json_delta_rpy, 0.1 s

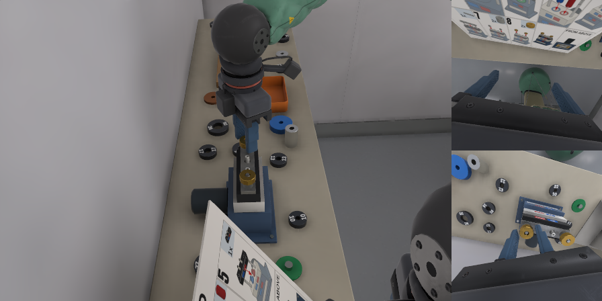R 757 -137 159, 0 0 -100, -57 82 0, 34. L 553 264 233, 0 0 -100, 0 -100 0, 110. Camera 666 402 633, 18 -72 -67, -98 -17 -8

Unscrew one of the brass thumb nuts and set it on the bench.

{"right": {"position": {"x": -0.5, "y": 0.4, "z": -0.4}, "rotation": {"roll": -0.1, "pitch": -0.1, "yaw": -12.3}}}
